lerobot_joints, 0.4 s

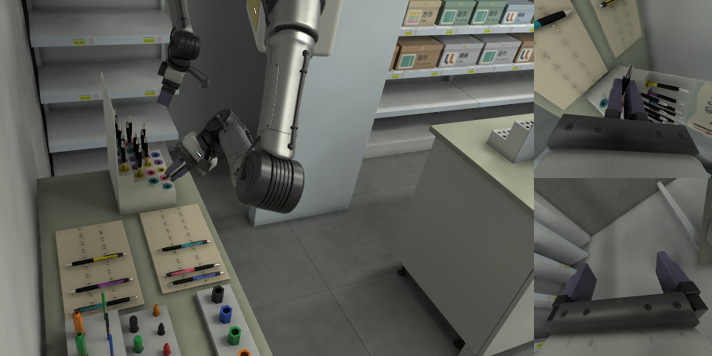R joints 64 48 -125 128 19 -71 114, 303 -220 143, 31 -4 -95, 13 99 0, 94. L joints 12 52 -83 131 -31 -87 -17, 272 225 160, 73 15 -66, 67 -33 67, 8. Torso joints 566. Base. Camera 249 1186 871, -17 -79 -59, -98 12 12
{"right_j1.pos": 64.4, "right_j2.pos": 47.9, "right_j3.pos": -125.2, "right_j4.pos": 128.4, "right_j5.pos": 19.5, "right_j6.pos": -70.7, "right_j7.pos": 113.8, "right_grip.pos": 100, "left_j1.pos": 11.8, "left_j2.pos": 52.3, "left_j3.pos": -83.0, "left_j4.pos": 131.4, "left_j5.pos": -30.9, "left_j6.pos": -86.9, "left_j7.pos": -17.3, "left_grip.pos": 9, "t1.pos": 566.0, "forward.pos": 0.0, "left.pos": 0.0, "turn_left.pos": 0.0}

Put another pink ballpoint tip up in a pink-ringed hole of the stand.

{"right_j1.pos": 64.3, "right_j2.pos": 47.9, "right_j3.pos": -125.2, "right_j4.pos": 128.3, "right_j5.pos": 19.5, "right_j6.pos": -70.7, "right_j7.pos": 113.9, "right_grip.pos": 100, "left_j1.pos": 21.3, "left_j2.pos": 45.9, "left_j3.pos": -94.0, "left_j4.pos": 129.3, "left_j5.pos": -40.8, "left_j6.pos": -90.2, "left_j7.pos": -50.8, "left_grip.pos": 0, "t1.pos": 566.3, "forward.pos": 0.0, "left.pos": -0.1, "turn_left.pos": 0.0}
